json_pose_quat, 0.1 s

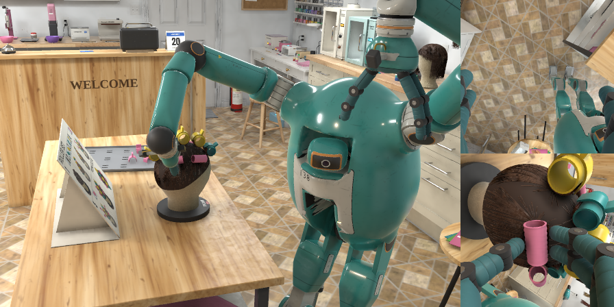R 368 -369 214, -65 -54 -53, -27 -49 83, 26, tips 0 -22 144, 12 21 147, -12 21 147. L 468 315 497, 0 0 -100, 0 -100 0, 126, tips 0 75 145, 12 -74 147, -12 -74 147. Base. Camera 1248 671 722, -69 -64 -34, -68 73 2
{"right": {"position": [0.368, -0.369, 0.214], "rotation": [0.414, 0.826, -0.290, -0.248], "gripper": 0.026, "thumb": [0.000, -0.022, 0.144], "index": [0.012, 0.021, 0.147], "middle": [-0.012, 0.021, 0.147]}, "left": {"position": [0.468, 0.315, 0.497], "rotation": [0.001, -1.000, -0.001, 0.000], "gripper": 0.126, "thumb": [0.000, 0.075, 0.145], "index": [0.012, -0.074, 0.147], "middle": [-0.012, -0.074, 0.147]}, "base": [0.000, 0.000, 0.000]}

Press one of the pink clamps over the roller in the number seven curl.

{"right": {"position": [0.379, -0.361, 0.223], "gripper": 0.033, "thumb": [0.000, -0.025, 0.145], "index": [0.012, 0.024, 0.147], "middle": [-0.012, 0.024, 0.147]}, "left": {"position": [0.468, 0.315, 0.496]}}
